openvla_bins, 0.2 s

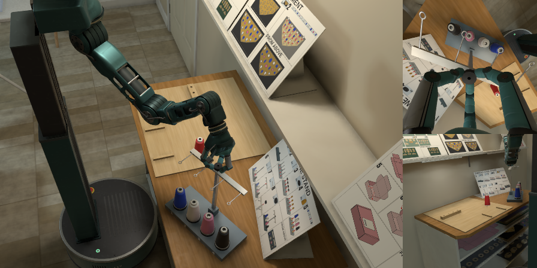R 57 109 1405, -3 72 70, -60 -57 56, 23, tips 0 -21 152, 17 10 151, -16 9 151. Base. Camera 1440, 4 -67 -74

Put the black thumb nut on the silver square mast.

127 130 130 128 128 128 15 128 128 128 128 128 128 128 128 128 128 128 128
